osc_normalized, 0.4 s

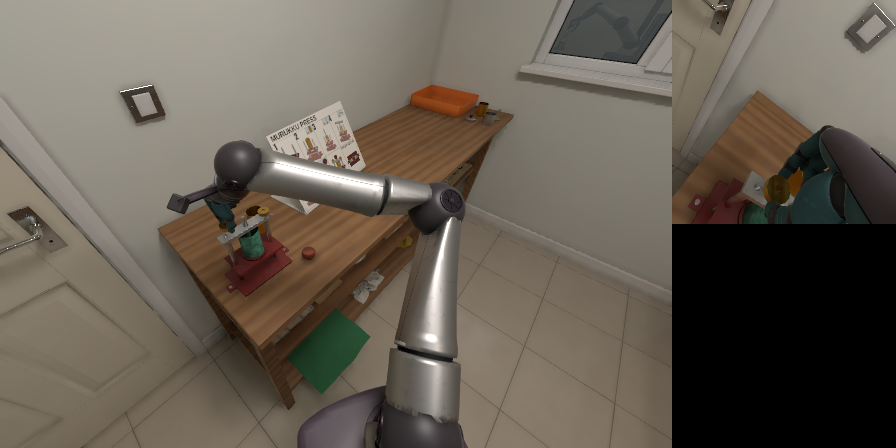R 524 264 228, 6 3 -100, 85 53 7, 13, tips 15 27 124, 15 66 125, 7 45 62, -10 43 56, -22 42 51. Base. Camera 23 133 649, 70 -19 -68, -26 -97 0

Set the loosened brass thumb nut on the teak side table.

[-0.120, -0.259, -0.173, 0.180, -0.209, -0.323, 1.00, 0.000, 0.000, 0.000, 0.000, 0.000, 0.000, 0.000, 0.000, 0.000, 0.000, 0.000, 0.000, 0.000, 0.000, 0.000, 0.000, 0.000, 0.000]
